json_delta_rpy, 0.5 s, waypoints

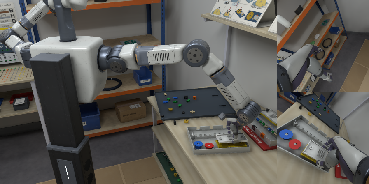R 106 -737 64, 0 0 -100, 96 27 0, 34, tips 15 13 124, 15 81 125, 6 45 63, -10 43 55, -22 42 50. L 550 296 464, 0 0 -100, -100 0 0, 96, tips 15 12 123, 21 -106 124, 4 -106 125, -13 -107 122, -28 -104 102. Base. Camera -962 -608 814, 86 25 -44, 26 -97 -6

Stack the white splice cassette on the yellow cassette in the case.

{"right": {"position": {"x": -0.2, "y": -0.9, "z": -7.6}, "rotation": {"roll": 0.5, "pitch": 0.0, "yaw": 0.4}, "grip": 0.20, "thumb": {"thumb_x": 1.6, "thumb_y": 18.5, "thumb_z": -2.8}, "index": {"index_x": 2.3, "index_y": -18.3, "index_z": -2.8}, "middle": {"middle_x": 0.0, "middle_y": 0.0, "middle_z": -0.1}, "ring": {"ring_x": -0.3, "ring_y": -0.6, "ring_z": 0.1}, "little": {"little_x": 0.4, "little_y": 0.0, "little_z": -0.1}}, "left": {"position": {"x": 0.2, "y": 0.0, "z": 0.2}}}
